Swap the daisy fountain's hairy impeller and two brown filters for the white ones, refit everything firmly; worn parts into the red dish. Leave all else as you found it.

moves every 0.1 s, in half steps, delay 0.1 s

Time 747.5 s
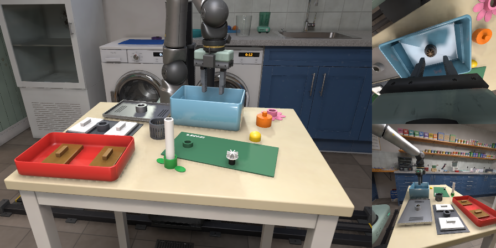C524 R517568459500600500589500454047e492478540

hold
hold
R502500499
hold
hold
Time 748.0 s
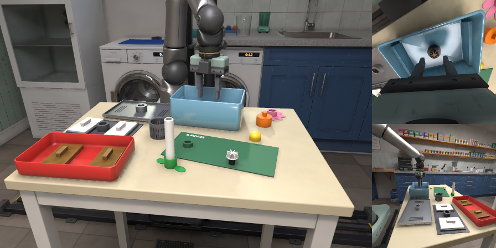C524 R515571459500600500589500454047e492478540

R500522500
R502544499
R502550499
R500542500
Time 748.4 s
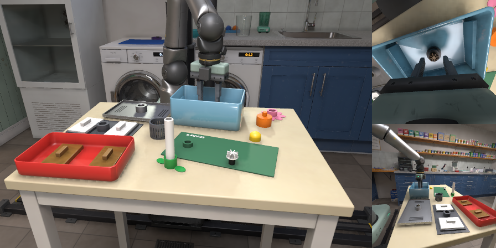C524 R516577459500600500589500454047e493479538

R500524500
hold
hold
R498500501500500500460
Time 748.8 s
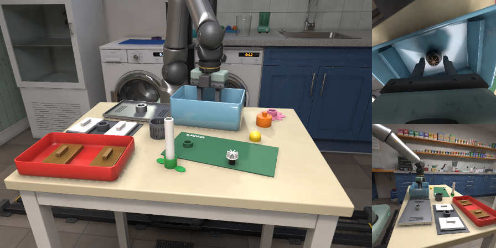C524 R516582459500600500589500454047e494479535

R498500501500500500460
R500500500500500500471
hold
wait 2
R499474498
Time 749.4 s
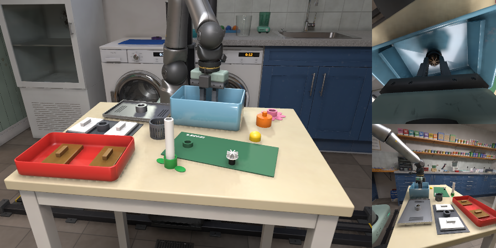C524 R516582460500600500589500454026e494479536

R499444498500502500500
R493418496500508500500
R485404490500514500500
R466406476500516500500
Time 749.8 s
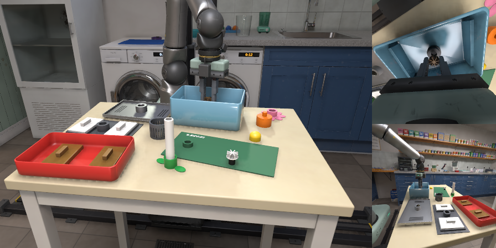C524 R515571459500600500588500452026e491478539

R448424462500516500500
R428458449500516500500
R415490440500516500500
R412510437500516500500e516512446
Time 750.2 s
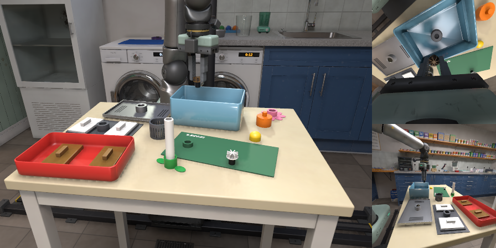C524 R504555451500600500581500441026e490478539

R412516437501516502500
R415518438499516502500
R410520437498518501500
R410518437500516500500
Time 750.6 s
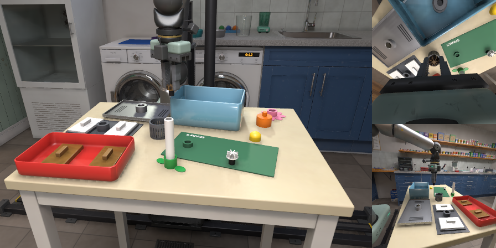C524 R485557437500600500573500432026e493482526

R412518437500516500500
R412518437498516501500
R412516437498516501500
R412518437500516500500
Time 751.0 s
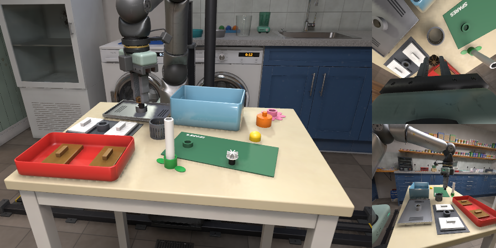C524 R465561423500600500564500423026e490489509

R413520439500516500500e469554424
R415526440498516501500e465560427
R420538443498516501500
R436562455498516501500
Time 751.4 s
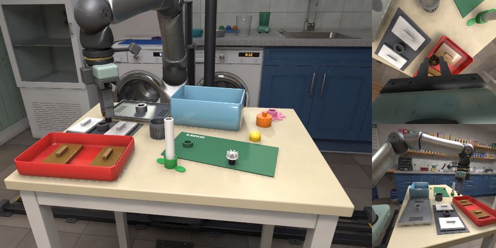C524 R446566410500600500554500416026e483501491

R458578468498514501500
R479568485
R493550496500502500500
R502524499
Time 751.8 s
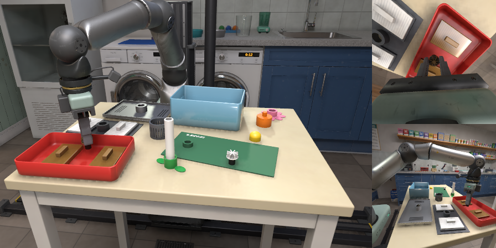C524 R435581402500600500546500411026e476511482

R502508499
hold
hold
R501500502500500500518
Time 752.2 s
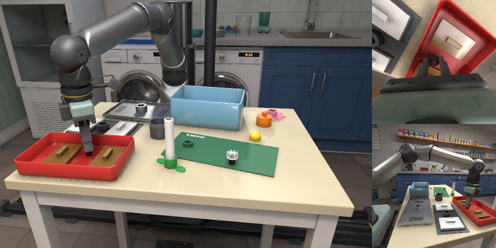C524 R435584402500600500545500411026e476512482

hold
hold
hold
R500496500
R500478500
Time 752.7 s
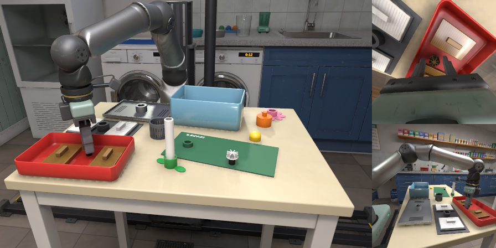C524 R435584402500600500545500411044e477512482

R504458499
R518456499500496500500
R537464500500492500503
R566478507500488500500e542476518
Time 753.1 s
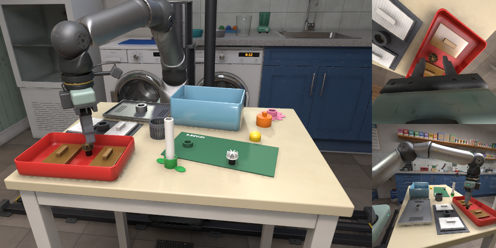C524 R438576402500600500547500412044e477510483

R591490513500484500500
R605498519501482502500
R602500524501484502500
R604502523500484500500
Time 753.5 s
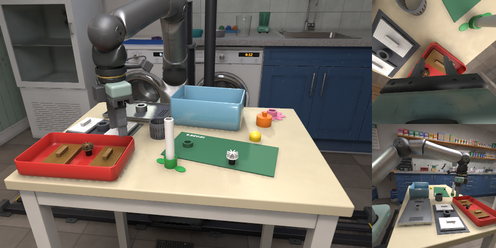C524 R458574406499600500557500418047e487503489

R606504517501482498500
R605502504502482499500
R603502490500482500500e542504503
R601502474500482500500
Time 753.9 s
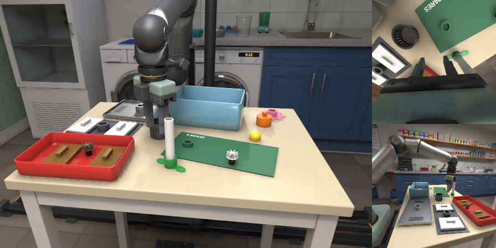C524 R481574408500600500568500427047e496498495

R597504461500482500500
R594506449500482500500
R593504447500484500500
R592504450499484498500
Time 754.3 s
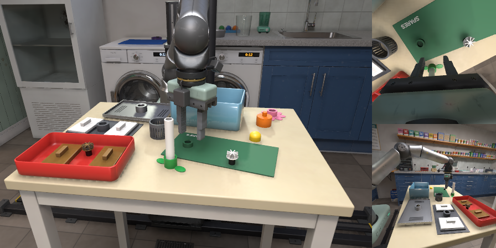C524 R503575399499600500578501437047e504505490

R589502455499484498500
R578502468500486500500
R561504481500488500500
R533500491
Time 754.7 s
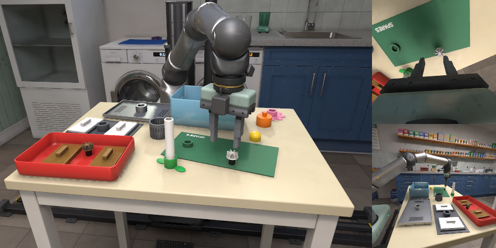C524 R521576390499600500584501446047e509517481

R510500497
hold
hold
R500518500e509500504
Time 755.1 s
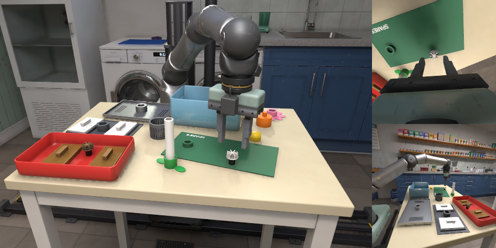C524 R524576390500600500585500447047e510520479

R501534502
R502538501
R501532502
R500520500
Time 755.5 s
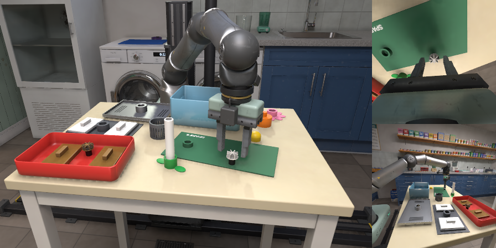C524 R524582390500600500585500447047e512520480

R500506500
hold
R500500500500500500460
R500500500500500500460
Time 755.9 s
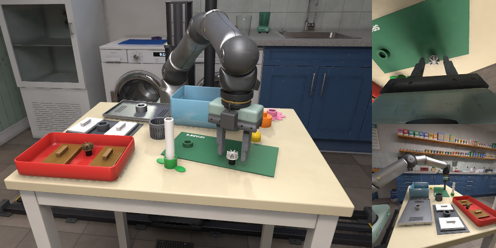C524 R524584390500600500585500447045e512520480

R500500500500500500471
hold
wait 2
R499474502500498500500
R499446511
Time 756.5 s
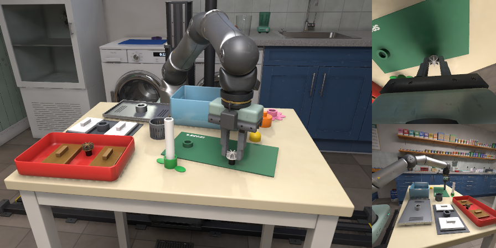C524 R524583390500600500585500447027e512520480

R496426532
R494422555500498500500
R491434579
R488452594500498500500e496414592
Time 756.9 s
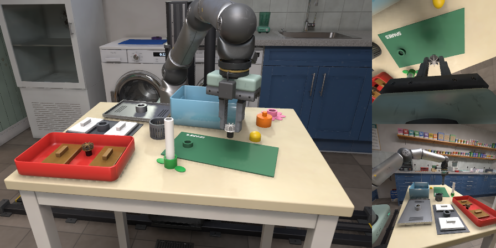C524 R523568399500600499586500449027e511510487

R488464601502496499500e491420598
R487470603e481428596
R485474604501498502500e473438597
R485474606501498502500e466446596
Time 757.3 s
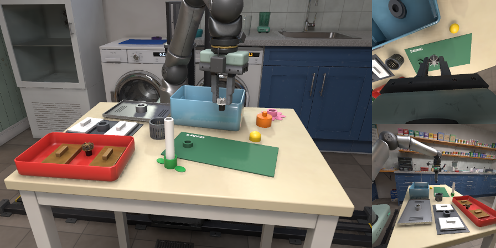C524 R520560422500600500587499450027e508492508

R487474605502498499500
R487478603502496499500
R488498601
R490524592
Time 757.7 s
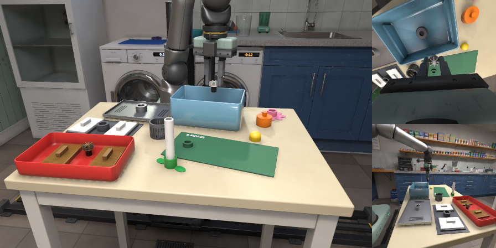C524 R517555445500600499588499452027e499481530

R490558569501498502500
R494584545
R498582523502498499500
R498562509
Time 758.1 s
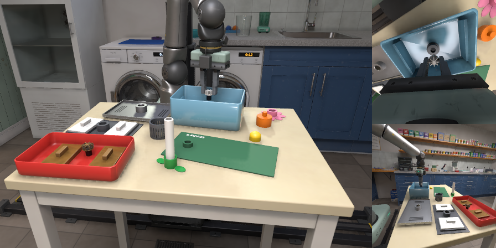C524 R516570459500600500589500454027e492478540

R501534502500498500500
hold
hold
hold
R501504502
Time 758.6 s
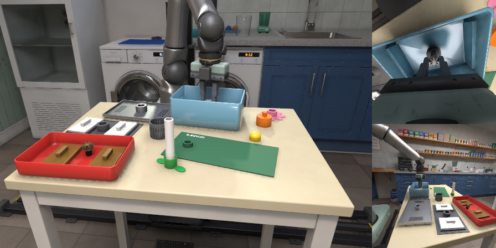C524 R516576459500600500589500455027e494479538

R501510502
R501514502
R500516500
R499520498
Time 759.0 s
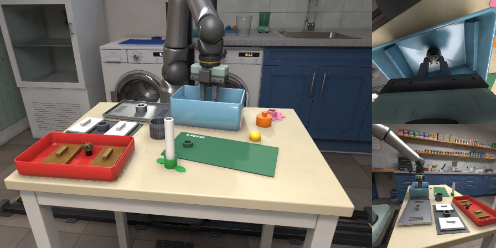C524 R516578460500600500589500455027e494479538

R500524500
R500516500
hold
hold
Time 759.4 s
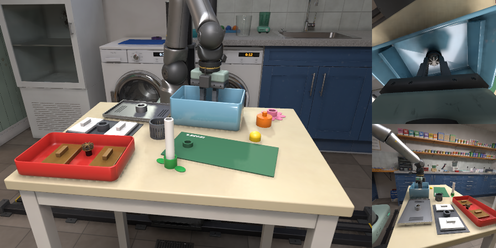C524 R516582460500600500589500455027e495479536

R500500500500500500518
hold
hold
hold
R500488500
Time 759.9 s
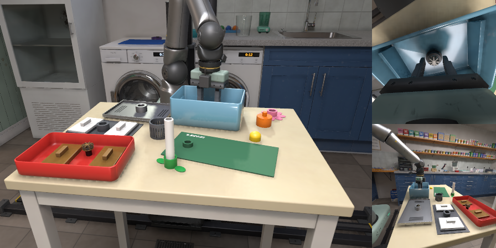C524 R516582460500600500589500455045e495479536

R500466500
R510442497
R527424493
R550426486500500500521
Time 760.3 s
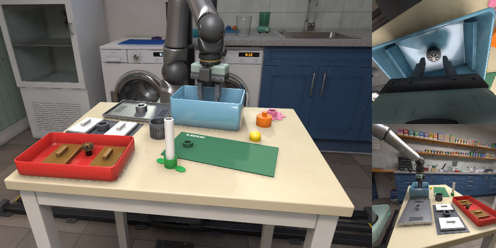C524 R517575459500600500589500455045e493479538

R571442480
R587464476
R594478472e553514465
R598490471
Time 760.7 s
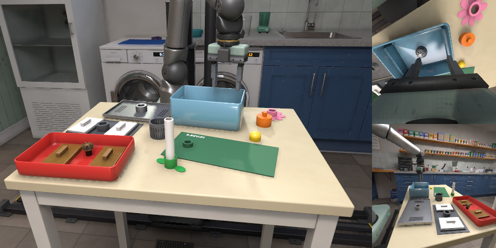C524 R531562455500600500589500455066e497479536

R598502473
R584524475
R569550479
R546562487
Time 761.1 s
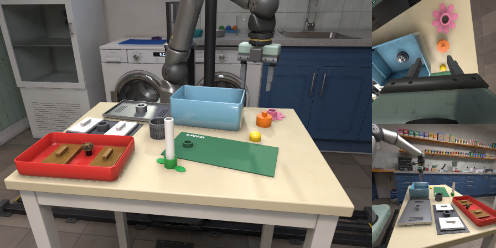C524 R552562449500600500589501455066e510484527

R523560494
R506544498
hold
hold
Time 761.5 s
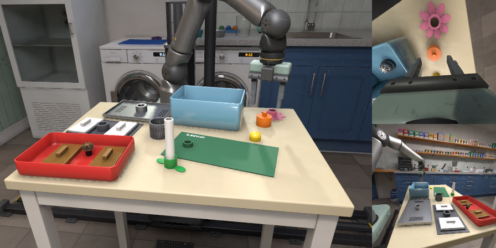C524 R559575447500600500589500455066e516488522

hold
hold
R500526500
R500550500
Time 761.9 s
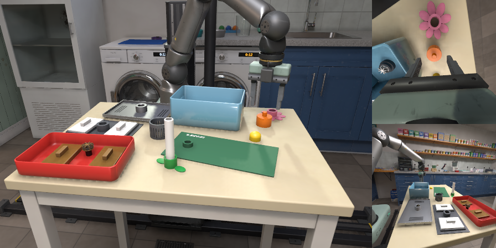C524 R558575447500600500589500455066e516488522

R502556499e518512491
R500546500
R500528500
hold
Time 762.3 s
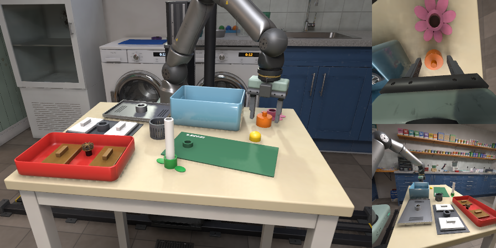C524 R558587447500600500589500455066e519490520

hold
R500500500500500500460
R500500500500500500460
R500500500500500500460
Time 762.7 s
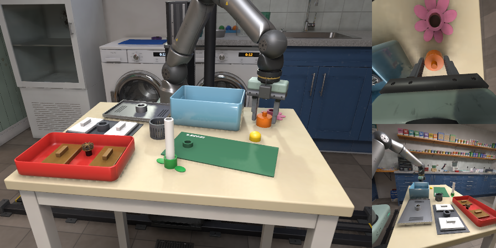C524 R558587447500600500589500455046e519490520

R500500500500500500490
R500500500500500500490
R500500500500500500490
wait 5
R500476500
R500452500
R494426502
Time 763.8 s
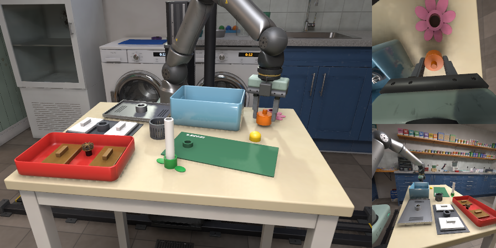C524 R558583447500600500589500455046e518490520

R488412503
R473408507
R456420512
R432442518
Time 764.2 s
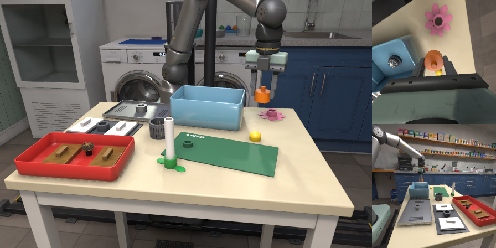C524 R554565449500600500589500455046e512486525

R415466523
R405488526
R405506526
R410522527
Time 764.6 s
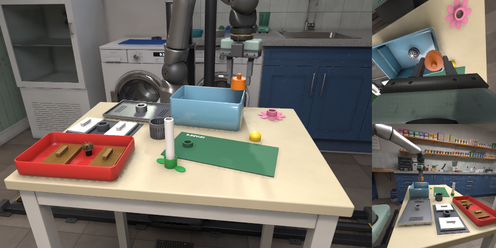C524 R535558454500600500589500455046e500480534

R413534524
R429554520
R450572514
R473570507
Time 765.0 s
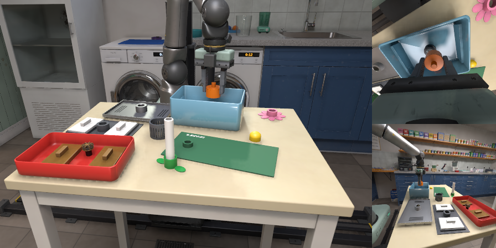C524 R518568459500600500589500455046e493478540

R490556503
R500530500
hold
R500500500
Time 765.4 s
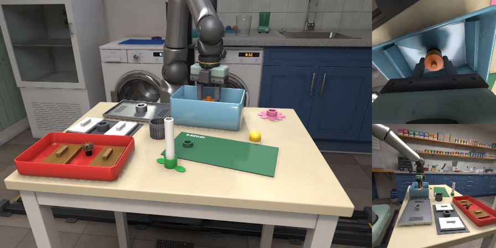C524 R516578459500600500589500455046e494479537

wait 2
R500504500
R501508502
R501510502
R500510500
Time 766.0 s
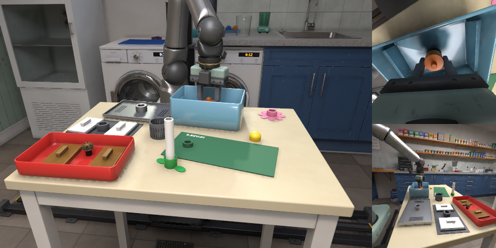C524 R516579459500600500589500455046e494479537

R500508500
hold
hold
R500502500500544500500
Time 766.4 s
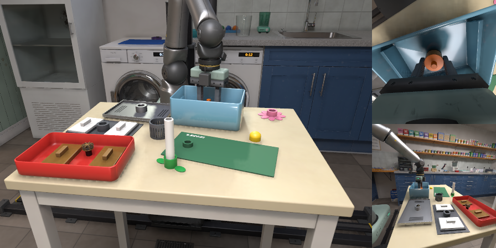C524 R516580459500600500589500455046e494479536

R500502500500588500500e511500501
R500502500500602500500
R500502500500602500500
R500502500500602500500
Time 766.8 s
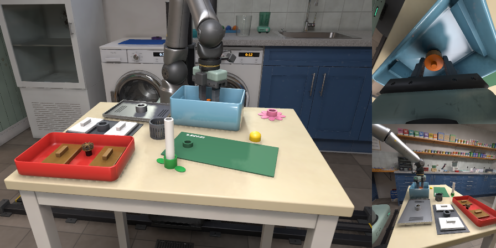C524 R516580459500600500555500416046e496479537

R500502500500602500500
R500502500500604500500
R500502500500604500500
R500502500500602500500
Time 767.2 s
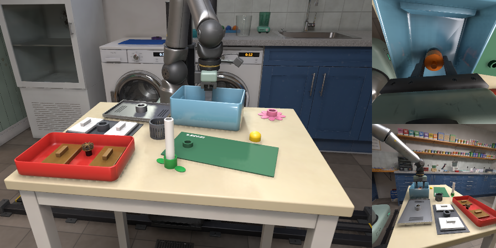C524 R516581459500600500479500402046e496479537

R500502500500602500500
R500502500500602500500
R500502500500602500500e513502501
R500502500500602500500
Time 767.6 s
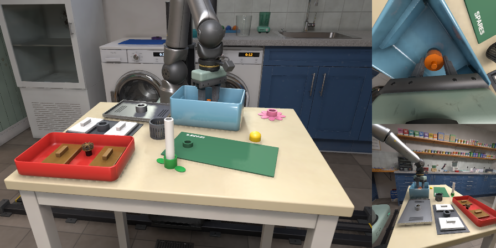C524 R516581459500600500416500445046e497479537

R500502500500602500500
R500502500500602500500
R500502500500602500500
R500504500500602500500
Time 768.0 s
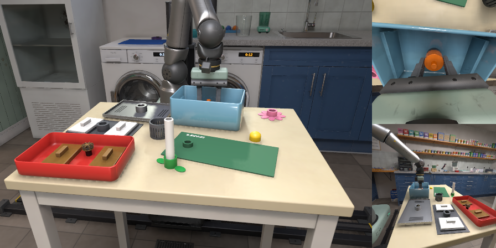C524 R516581459500600500402500521046e499479537

R500504500500602500500
R500504500500602500500
R500504500500602500500e515504502
R500504500500602500500
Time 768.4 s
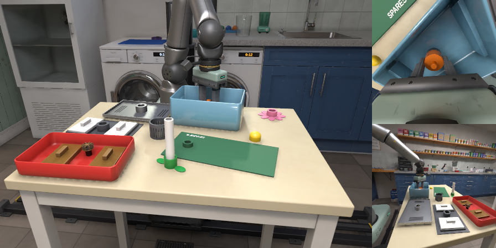C524 R516581459500600500445500584046e500479538

R500504500500604500500
R500504500500604500500
R500504500500594500500
R500502500500558500500
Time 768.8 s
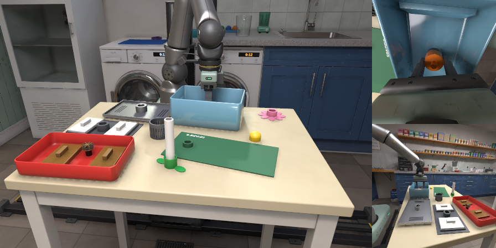C524 R516581459500600500521500598046e502480538

R500502500500520500500
hold
hold
R500502500500500500512
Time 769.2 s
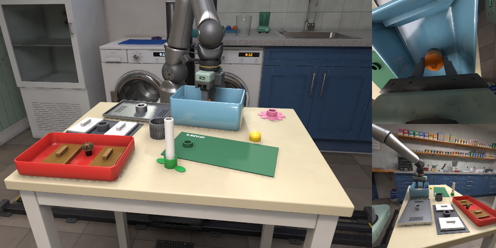C524 R516581459500600500546500589046e503480539

hold
hold
R500500500
R500500500500476500500
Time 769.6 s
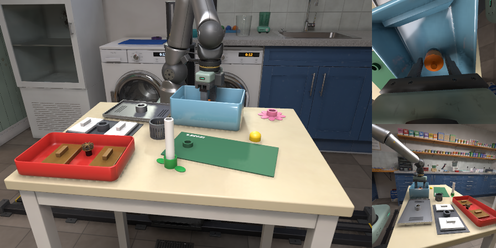C524 R516581459500600500546500589058e503480538

R500500500500434500500
R500500500500406500500
R500500500500398500500
R500500500500398500500e498500499
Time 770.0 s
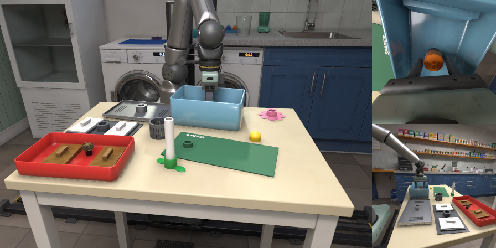C524 R516581460500600500495500600058e501480538

R500500500500398500500
R502500499500398500500
R500500500500398500500
R500500500500398500500
